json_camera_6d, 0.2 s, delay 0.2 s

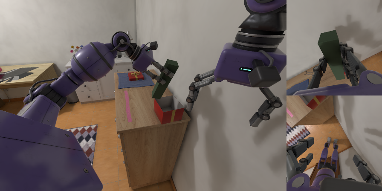R 201 46 311, 0 82 57, 84 31 -44, 128. L 105 -104 571, 79 42 45, -1 74 -67, 41. Camera 531, 0 -82 -57
{"right": {"position": [0.201, 0.046, 0.311], "rotation": [0.541, -0.483, 0.688, 0.841, 0.311, -0.443], "gripper": 0.128}, "left": {"position": [0.105, -0.104, 0.571], "rotation": [0.616, -0.528, -0.585, -0.005, 0.739, -0.673], "gripper": 0.041}}

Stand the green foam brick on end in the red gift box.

{"right": {"position": [0.201, 0.046, 0.311], "rotation": [0.541, -0.483, 0.688, 0.841, 0.311, -0.443], "gripper": 0.128}, "left": {"position": [0.124, -0.113, 0.574], "rotation": [0.465, -0.738, -0.489, 0.200, 0.625, -0.754], "gripper": 0.037}}
